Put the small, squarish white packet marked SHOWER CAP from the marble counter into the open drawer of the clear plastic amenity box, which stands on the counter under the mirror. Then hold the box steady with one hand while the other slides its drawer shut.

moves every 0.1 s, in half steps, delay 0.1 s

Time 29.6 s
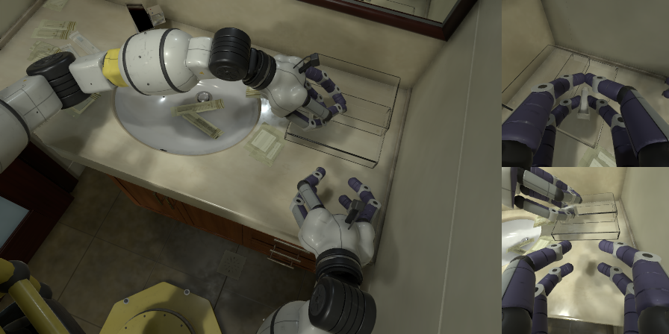C565 R553694323516552584596511474059t529458734i529542734m471542734r471458734e495746201 L556690379579561502502500400000t529508736i529488737m471483735r471511736e378675389

hold
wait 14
L502518504
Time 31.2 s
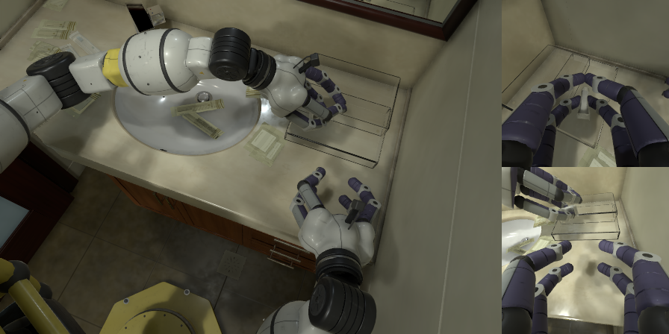C565 R553694323516552584596511474059t529458734i529542734m471542734r471458734e495746201 L556690379579561502502500400000t529508736i529488737m471483735r471511736e378675389

L505536507500502500500
L508548506
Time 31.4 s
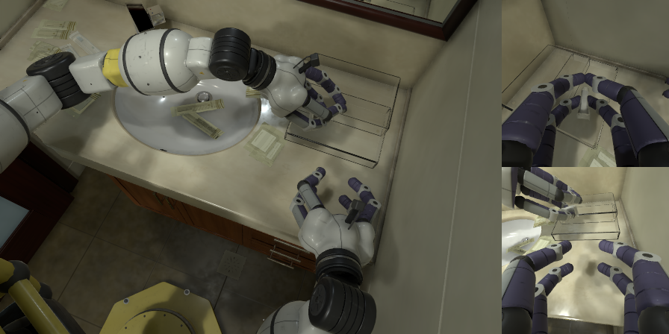C565 R553694323516552584596511474059t529458734i529542734m471542734r471458734e495746201 L557691380579561502502500400000t529508736i529488737m471483735r471511736e378676389

L507546504
L507540501
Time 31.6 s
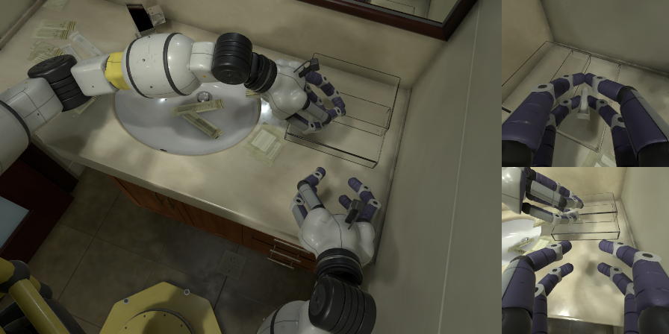C565 R554694323516552584596511474059t529458734i529542734m471542734r471458734e495746201 L558696380579561501501500400000t529508736i529488737m471483735r471511736e378678388

L507532501
L504518501
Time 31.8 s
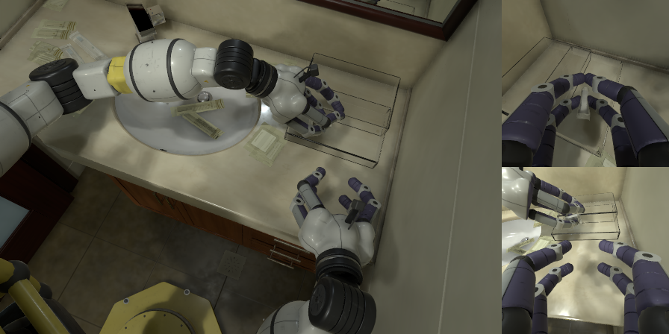C565 R553694323516552584596511474059t529458734i529542734m471542734r471458734e495746201 L558701380579561501501500400000t529508736i529488737m471483735r471511736e378680387

hold
hold
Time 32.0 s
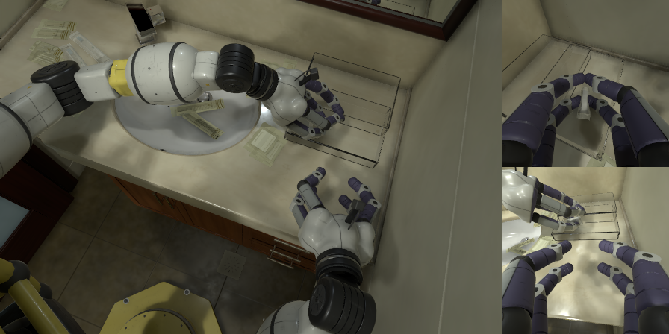C565 R553694323516552584596511474059t529458734i529542734m471542734r471458734e495746201 L559703380579561501501500400000t529508736i529488737m471484735r471511736e378681386

hold
hold
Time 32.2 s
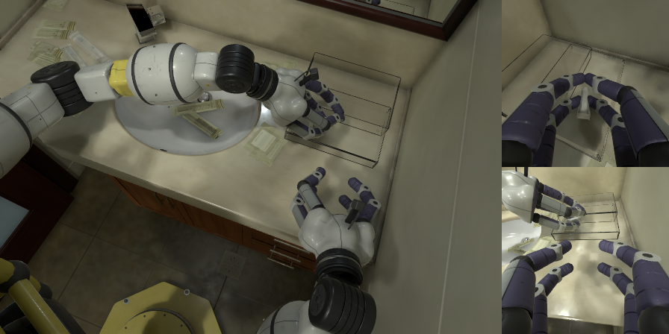C565 R553694323516552584596511474059t529458734i529542734m471542734r471458734e495746201 L559703381579561501501500400000t529508736i529488737m471484735r471511736e378681386

L500498500t500490495i500516492m500514494r500486493
L500494500t500503497i500502495m500503497r500499496
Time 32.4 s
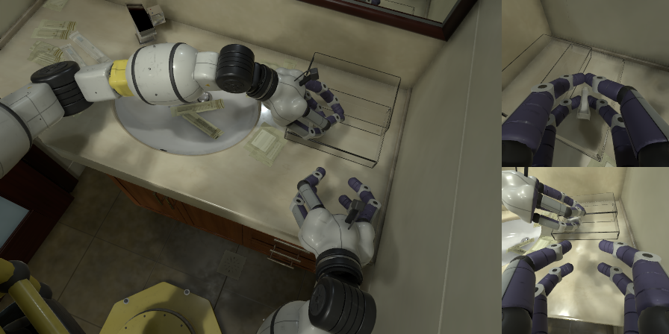C565 R553694323516552584596511474059t529458734i529542734m471542734r471458734e495746201 L559703381579561501501500400000t529508736i529488737m471484735r471511736e378681386

L497492500t500514498i500486498m500490499r500514498
L497492500t500515498i500481499m500485500r500519499
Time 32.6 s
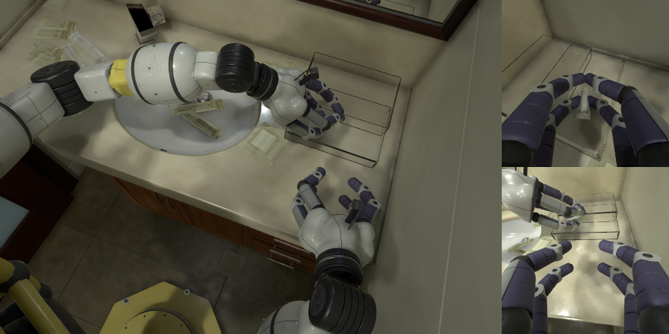C565 R553694323516552584596511474059t529458734i529542734m471542734r471458734e495746201 L559702381579561501501500400000t529510734i529488734m471484734r471513735e378681387

L497492500t500519501m500484501r500520500
L497492503m500485501r500514500
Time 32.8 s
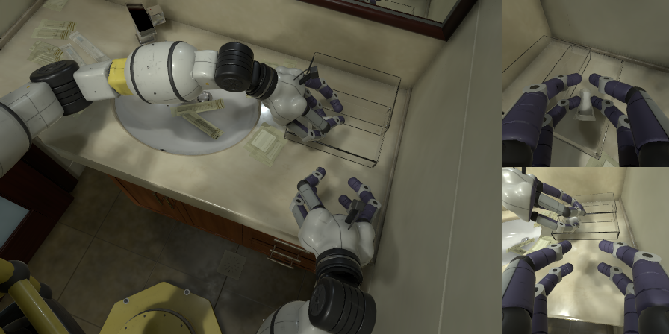C565 R553694323516552584596511474059t529458734i529542734m471542734r471458734e495746201 L558701380579561501501500400021t529522733i529475734m471477733r471526734e378680387

L497492503m500489501r500508500
L496492502
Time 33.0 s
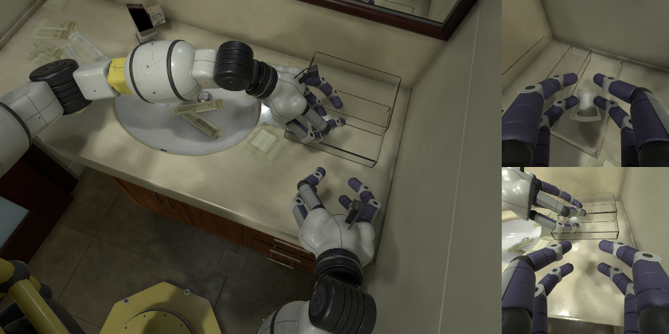C565 R553694323516552584596511474059t529458734i529542734m471542734r471458734e495746201 L558700381579561501502500400035t529530734i529470735m471468734r471535734e378680387

Lr500501500
Lr500498500
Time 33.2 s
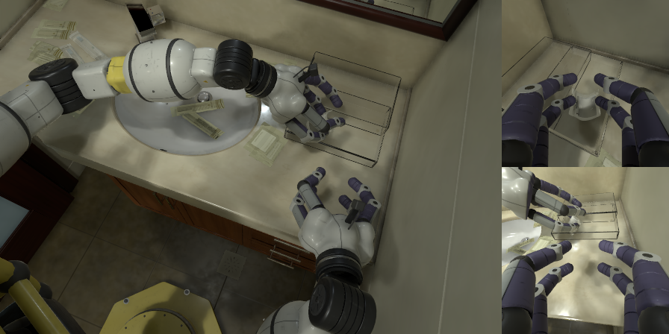C565 R553694323516552584596511474059t529458734i529542734m471542734r471458734e495746201 L558699381579561501501500400036t529531735i529470735m471464735r471537734e378679387

Lm500503500r500495500
Lm500505500r500494500
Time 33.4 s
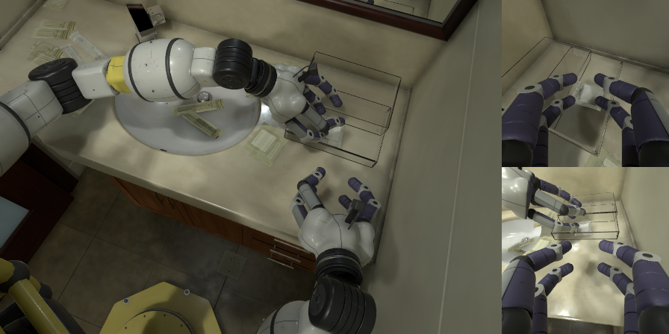C565 R553694323516552584596511474059t529458734i529542734m471542734r471458734e495746201 L558699381579561501501500400036t529531735i529470735m471463735r471536734e378679387

Lm500506500
Lm500504500
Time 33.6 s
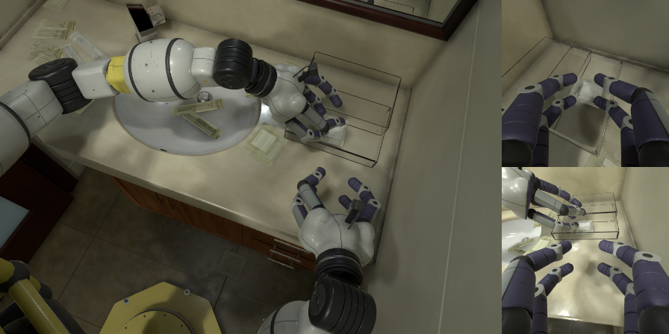C565 R553694323516552584596511474059t529458734i529542734m471542734r471458734e495746201 L558699381579561501501500400036t529531735i529470735m471466735r471532734e378679387

hold
hold
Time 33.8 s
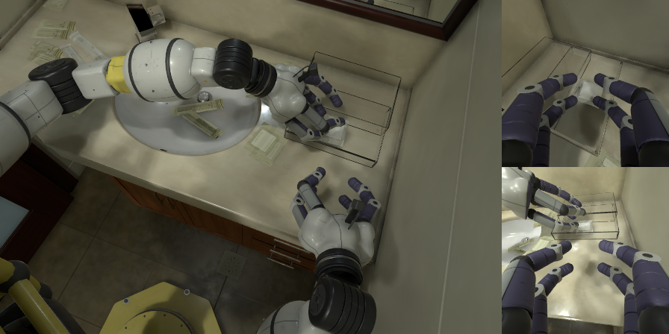C565 R553694323516552584596511474059t529458734i529542734m471542734r471458734e495746201 L558699381579561501501500400036t529531735i529470735m471469735r471531734e378679387

hold
hold
R501504508501502498500 L494480498t500509500i500490500m500490500r500510500
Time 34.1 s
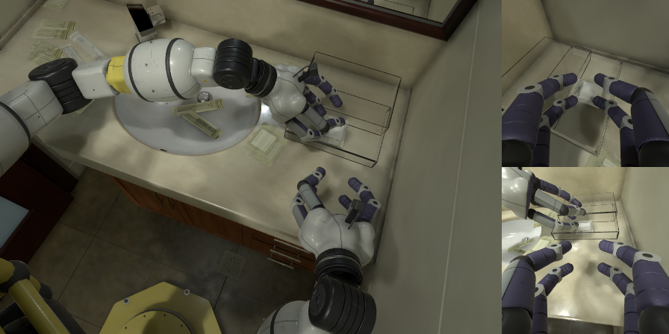C565 R553694323516552584596511474059t529458734i529542734m471542734r471458734e495746201 L558699381579561501501500400036t529531735i529470735m471469735r471531734e378679387

R503508515500504497500 L490458497t500517500i500483500m500483500r500517500
R503510521498504496500 L494436513501502498500t500515500i500484500
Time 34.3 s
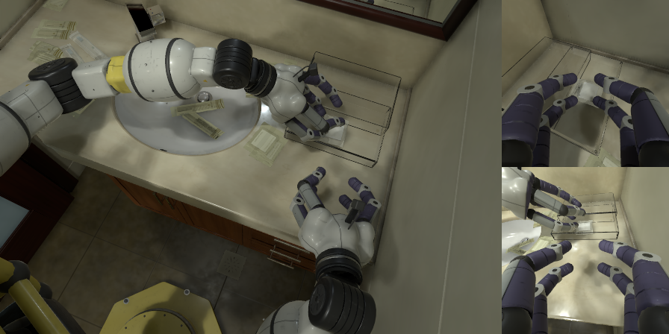C565 R554694324517552584596511474059t529458734i529542734m471542734r471458734e494746201 L557698380579561501501500400039t529533735i529468735m471468735r471532734e377679388

R504512524498504496500 L504434537500504497500
R504516529498504496500 L511454569497506497500
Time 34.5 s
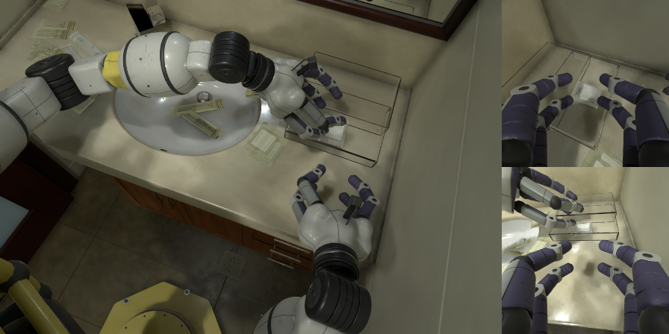C565 R554695326519553583596509472059t529458734i529542734m471542734r471458734e494746202 L556691381580560501501501400064t529546735i529456735m471456735r471545734e377676389

R505516532497506495500 L515478592498506496500
R506518536497506495500 L519494603499506494500
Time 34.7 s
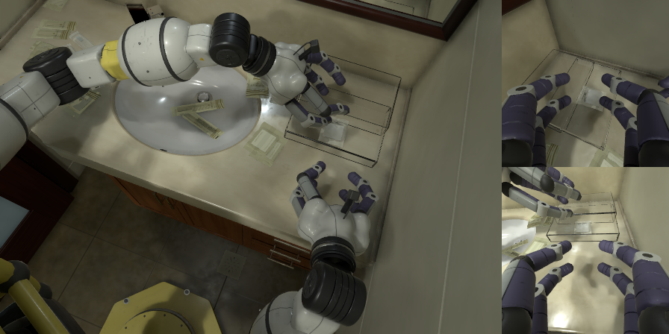C565 R555697329521553582595508471059t529458734i529542734m471542734r471458734e493746203 L558685388580560499499500400069t529548735i529453735m471453735r471548734e378672390

R508516538499506494500 L519500606501506493500
R508516538499504494500 L519504603501504493500
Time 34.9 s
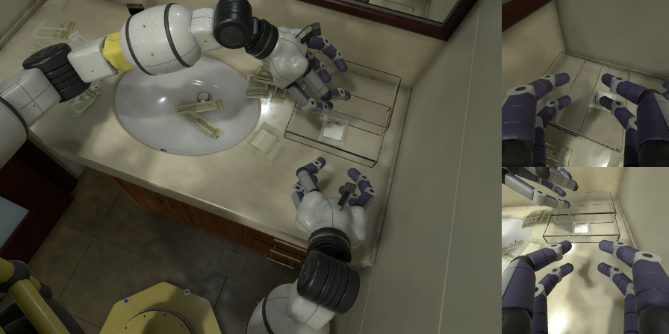C565 R556699333524554581595505468059t529458734i529542734m471542734r471458734e493745204 L560684399581559496496499400070t529548735i529452735m471452735r471548734e379670391

R508514535498504496500 L516510594501502493500
R508512535500504497500 L515524582502500494500
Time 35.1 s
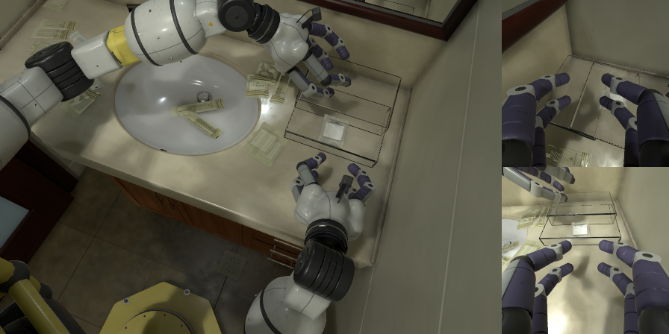C565 R557701337526554580594503467059t529458734i529542734m471542734r471458734e493745206 L562684410582557493492499400070t529548735i529452735m471452735r471548734e382669390

R509510533500504497500 L512538564502500494500
R509510533500502497500 L506544536
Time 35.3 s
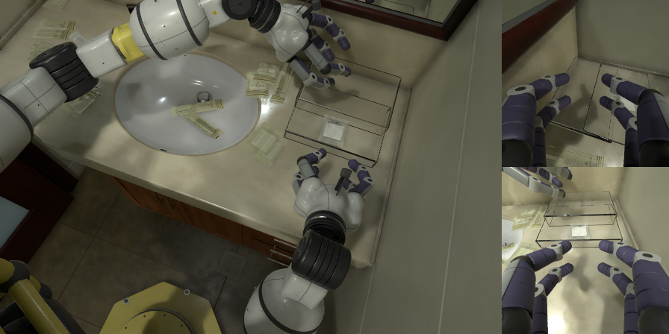C565 R558702341528554579594502465059t529458734i529542734m471542734r471458734e492744207 L563686419583555491490499400070t529548735i529452735m471452735r471548734e385668389

R510508532500502497500 L503544513
R510508526 L500534503
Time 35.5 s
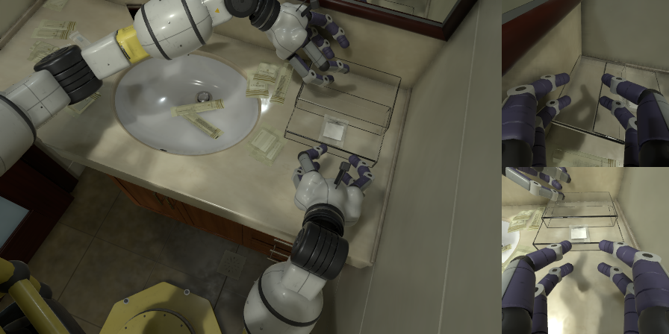C565 R559703345530555578593501464059t529458734i529542734m471542734r471458734e492743209 L564690423584554490489499401069t529548735i529454735m471452735r471548734e387670388

R508506522 L499522502
R506504518 L499512502i500498500
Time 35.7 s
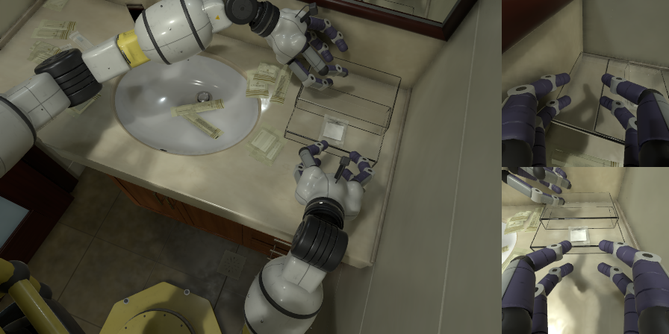C565 R560704348530555578593500464059t529458734i529542734m471542734r471457734e493742211 L564694424584554492491500400069t529548735i529453735m471452735r471548734e386672388

R504500517e507496504 L500508500
R504502511 Le507506495
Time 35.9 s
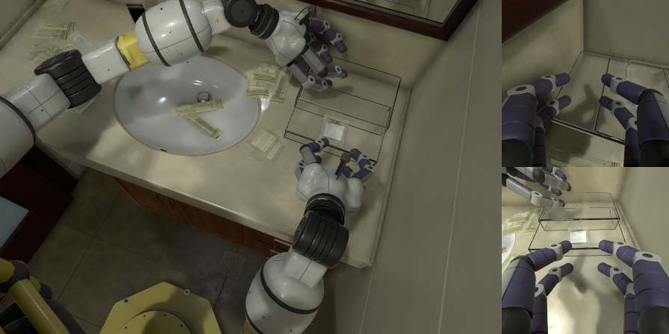C565 R561705350530555578593500464059t529458734i529542734m471542734r471457734e493742212 L564695424584554493491500400069t529548735i529453735m471452735r471548734e385673388

L500504500
hold
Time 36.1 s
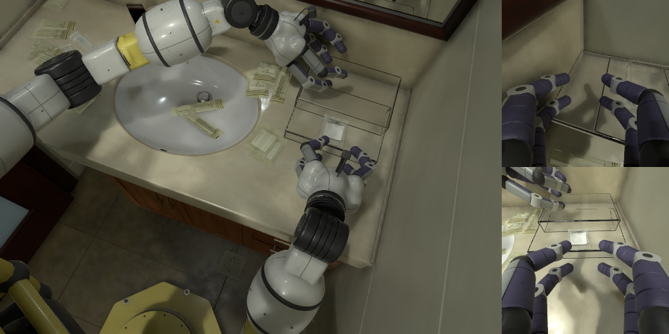C565 R561705352530555578593500464059t529458734i529542734m471542734r471458734e494741212 L564696424584554493492500400070t529548735i529452735m471452735r471548734e385673387

Li500499500
R500500503
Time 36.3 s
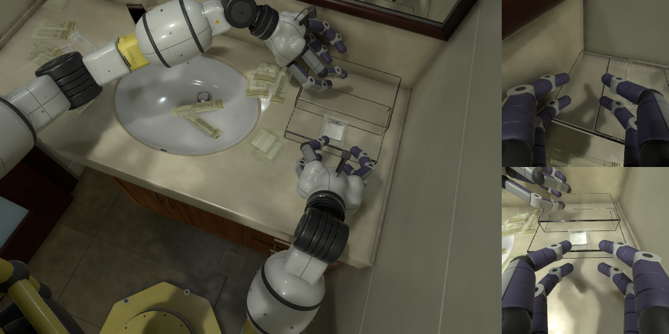C565 R561705351530554578593500464059t529458734i529542734m471542734r471457734e494741212 L564696424584554493491500400070t529548735i529452735m471452735r471548734e386674387

R504500514 L500506500
R511500527e533492507 L500508497r500500501
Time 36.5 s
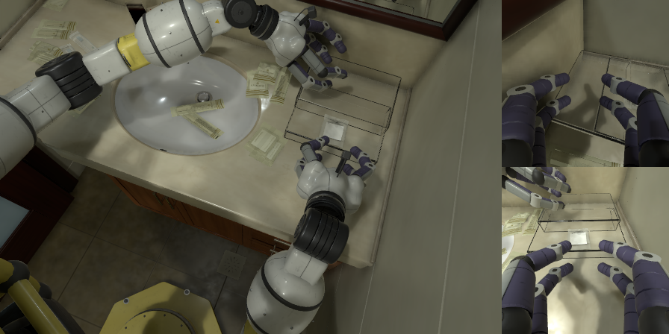C565 R561705352530554578593500464059t529458734i529542734m471542734r471457734e494741212 L564696424584554493491500400070t529548735i529452735m471452735r471548734e386674387

R515500535e559488504 L500510497
R517500540e548486511 L500512497
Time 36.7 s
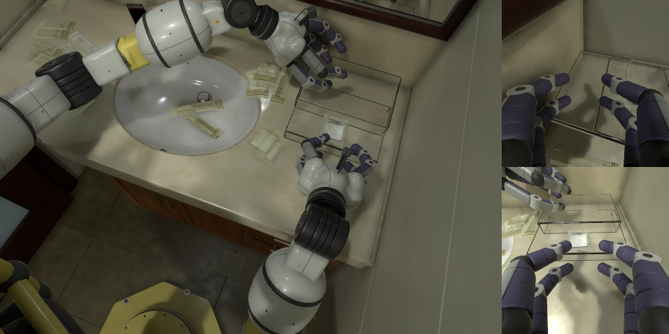C565 R562705354530554578593500463059t529458734i529542734m471542734r471457734e497740213 L564696424584553493492500400070t529548735i529452735m471452735r471547734e386674387

R517500545e526482522 Li500501500
R521500553 Lr500502501
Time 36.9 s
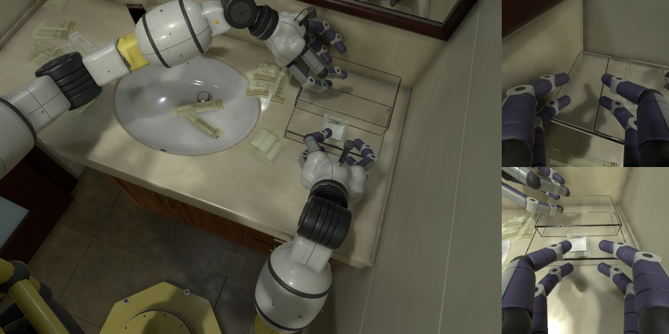C565 R564705359531555578593500463059t529458734i529542734m471542734r471458734e502739214 L564696423584553493491500400071t529548735i529451735m471451735r471546735e385674387

R524500559
R524500562 Lr500503501
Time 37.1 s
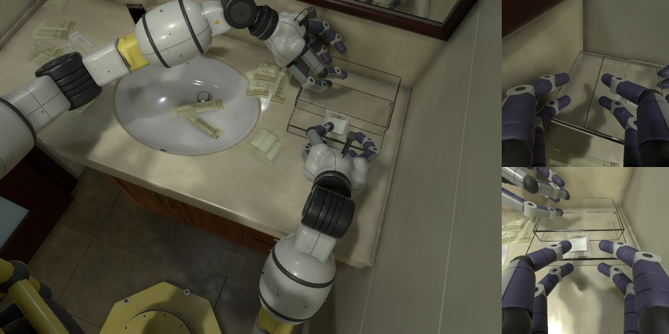C565 R566705364530555578593500464059t529458734i529542734m471542734r471458734e504736218 L564696423584553493491500400070t529548735i529452735m471451735r471546735e385674387

R524500559 Lm500502500
R521500553 Lr500504500
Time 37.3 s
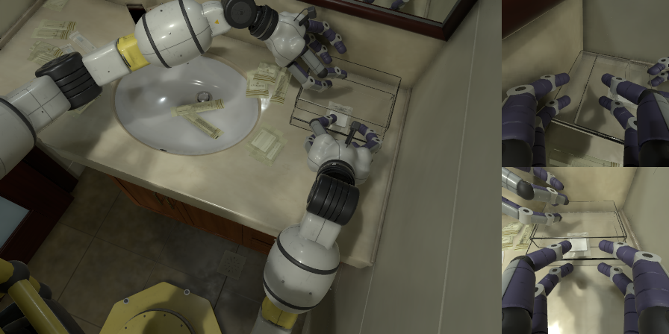C565 R569705371530555578593500464059t529458734i529542734m471542734r471458734e506733222 L564696423584553493491500400070t529548735i529452735m471451735r471546735e385674387

R517500542r500499501
R513500531m500501501e511488512
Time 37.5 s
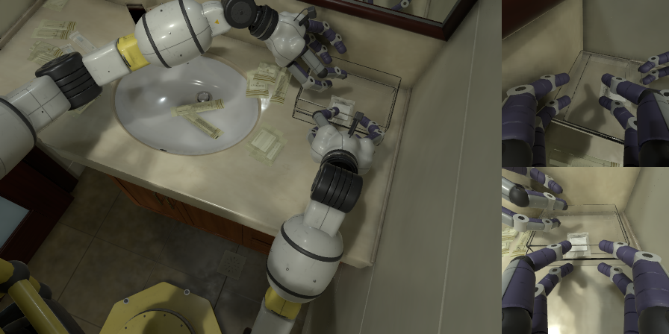C565 R571705377530555578593500464059t529458734i529542734m471542734r471458734e507730226 L564696423584553493491500400070t529548735i529452735m471451735r471546735e385674387

R509500520 Lr500504501
R509500518
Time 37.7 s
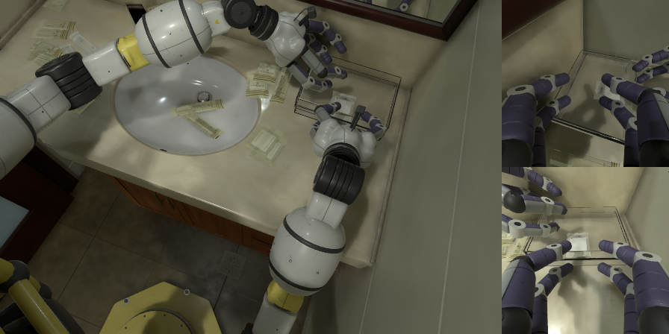C565 R572705380530555578593500464059t529458734i529542734m471543734r471458734e509728228 L564696423584553493491500400070t529548735i529452735m471452735r471547734e385674387

R506500518 Lr500504501
R506500515r500499500
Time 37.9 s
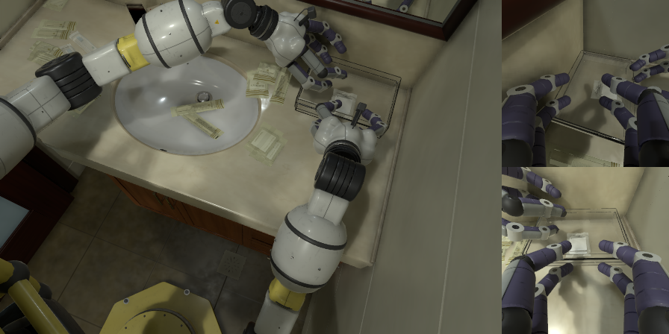C565 R573705382530555578593500464059t529458734i529542734m471543735r471457735e510727229 L564696423584553493492500400070t529548735i529452735m471452735r471547734e385674387

R505500512m500500499 Lr500504501
R504500511
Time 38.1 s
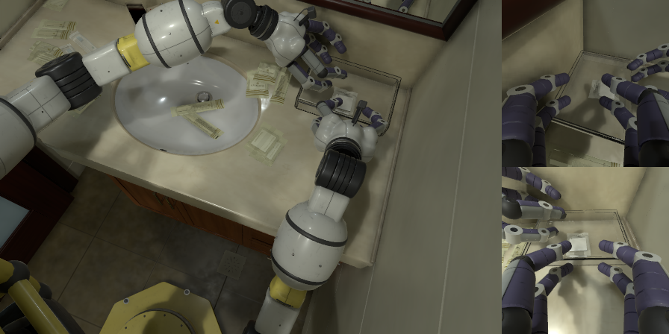C565 R574705384530555578593500464059t529458734i529542734m471543735r471457735e510726230 L564696423584553493491500400070t529548735i529452735m471452735r471547734e385674387

R504500508
R505500509 Lr500505501
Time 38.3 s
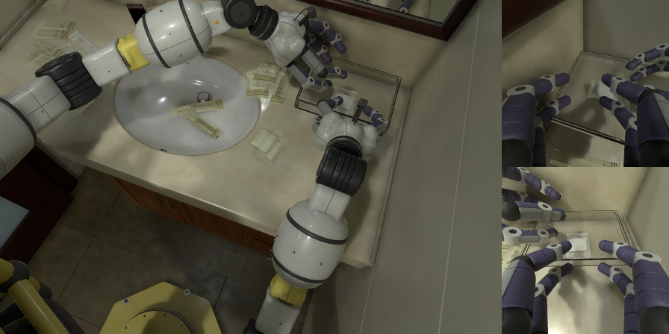C565 R574705385530555578593500464059t529458734i529542734m471543734r471457734e510726230 L564696423584553493491500400070t529548735i529452735m471452735r471547734e385674387

R505500509
R504500511501502498500
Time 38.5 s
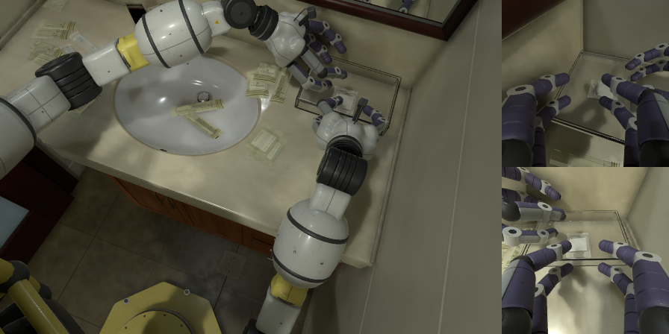C565 R574705385530555578593500464059t529458734i529542734m471543734r471458734e510725231 L564696423584553493491500400070t529548735i529452735m471452735r471547734e385674387

Lm500502500
R504500508m500500501r500497502
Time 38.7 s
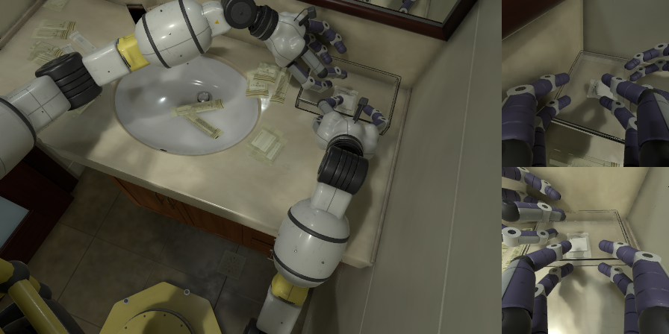C565 R574705385530555578593500464059t529458734i529542734m471543734r471459734e511725231 L564696423584553493492500400070t529548735i529452735m471452735r471548734e385674387

hold
Rr500496502
R502500504t500493500i500507500m500507500r500489502 L500508497t500506500i500494500m500496500r500510501
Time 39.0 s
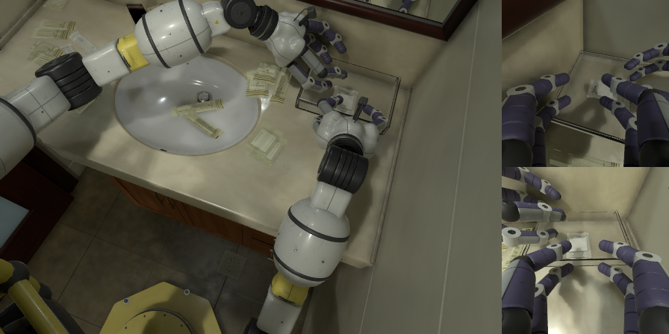C565 R574705385530556578594500465059t529458734i529542734m471543734r471459734e511725231 L564696423584553493492500400070t529548735i529452735m471452735r471548734e385674387

R496498492t500481500i500519500m500521500r500474501 L495492493t500518500i500482500m500481499r500524500
R489494473t500471500i500529500m500534499r500457500 L487470487t500529500i500471500m500465499r500540499
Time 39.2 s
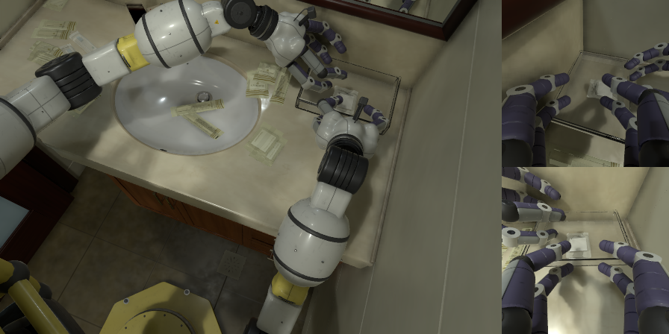C565 R574705385530555578593500464066t529454734i529545734m471546735r471456735e511725231 L564696423584554493491500400075t529551735i529450735m471451735r471552735e385674387

R479486447503500500500t500465500i500536500m500537499r500457498 L472444477t500535500i500464500m500458499r500542498
R474478427503498500500t500468500i500538500m500537500r500465499e492534457 L456432472t500538500i500453498m500461500r500535499
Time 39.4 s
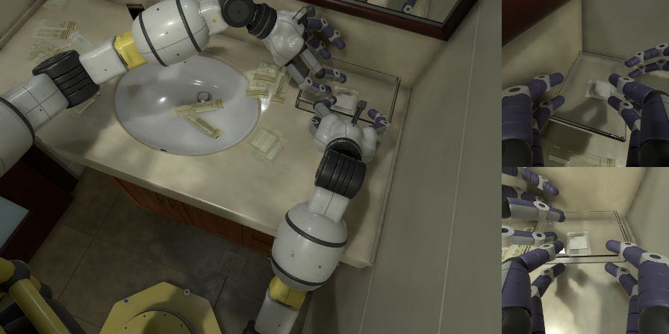C565 R573703381530555578593500464104t529435735i529564735m471567735r471428735e509727230 L562692421584554493492500400111t529570735i529434735m471429735r471577735e384673388

R472472417503496500500t500463500i500539500m500536500r500470500e497534453 L439438470t500537500i500454497m500467500r500530500
R471470416501494498500t500466500i500535499m500533500r500473500e497530456 L427446469t500528500i500468499m500474500r500519501
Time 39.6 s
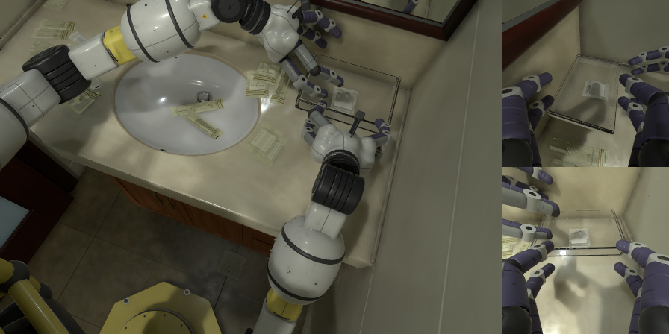C565 R570700373530553579594500465149t529413735i529588735m471590735r471406734e508730225 L556684418584554494493501400165t529595735i529404735m471403735r471600734e378671390

R469466415500492500500t500479501e500524459 L420448468i500486500r500513500
R472464415500492500500t500491500e502520463 L419448470t500502500i500499501m500494500
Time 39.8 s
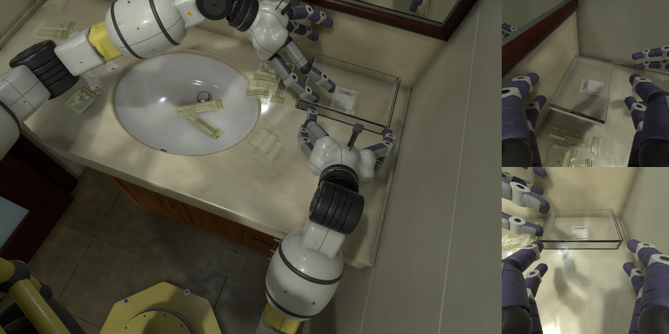C565 R566697364528552581594499467197t529389735i529611735m471612735r471388735e507734219 L548679415584554495493501400202t529614735i529381733m471386734r471614735e370670393

R475466420502492501500t500496499i500502500e504516467 L420452471t500502499r500502500
R474468427502494501500t500496498e507514472 L424456473t500501499
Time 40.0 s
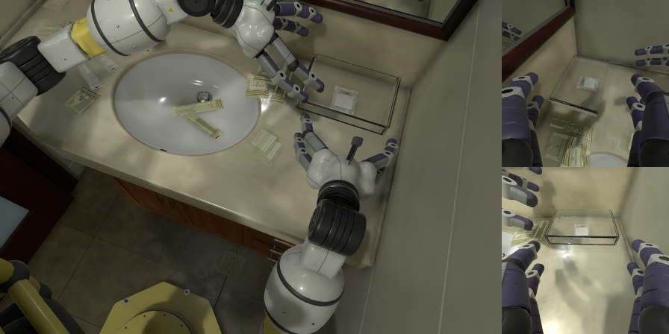C565 R563693354526550582595500470202t529385735i529617734m471617734r471383734e507737215 L539673412584553495493501400202t529615735i529382734m471383734r471617734e361669395

R480472442500494500500t500499499e510508482 L437464479
R486482460e508502491 L454474483
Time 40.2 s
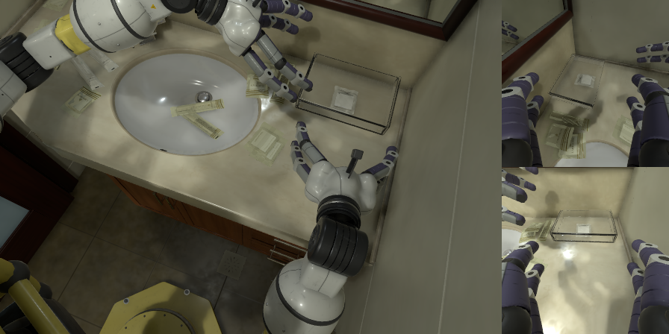C565 R560689347525549584596500472202t529382734i529617734m471617734r471383734e507739211 L531668409584553495493501400202t529617734i529383734m471383734r471617735e354668396

R494492482 L479488491
hold
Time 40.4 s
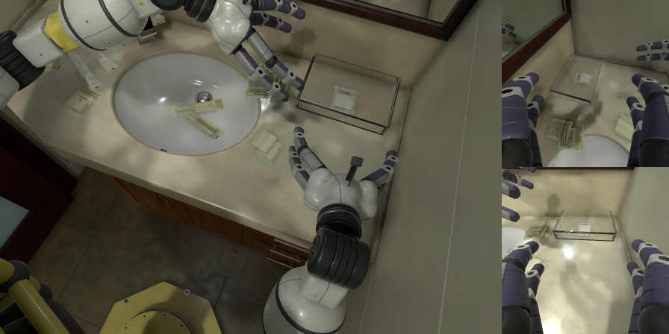C565 R559687343524549584596500473202t529383734i529617734m471617734r471383734e508740209 L527666407584553494493501400202t529617734i529383734m471383735r471617735e349667396

hold
hold
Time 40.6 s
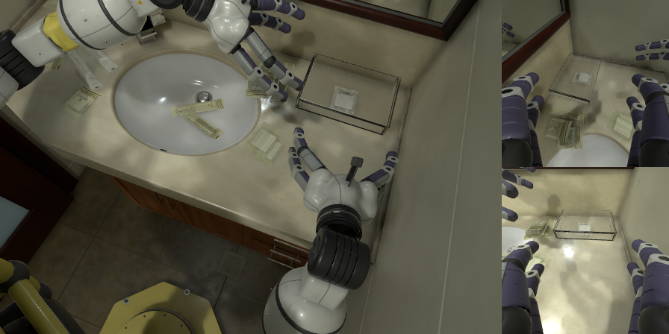C565 R559687343524550584596500473202t529383734i529617734m471617734r471383734e508740209 L527666407584554493492500400202t529617734i529383734m471383735r471617735e348667396

hold
hold
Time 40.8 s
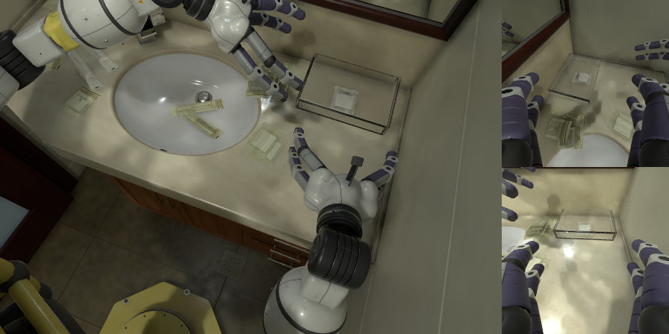C565 R559687343523550583596500473202t529383734i529617734m471617734r471383734e508739209 L527666407584554493491500400202t529617734i529383734m471383735r471617735e348667396

L500500500
hold
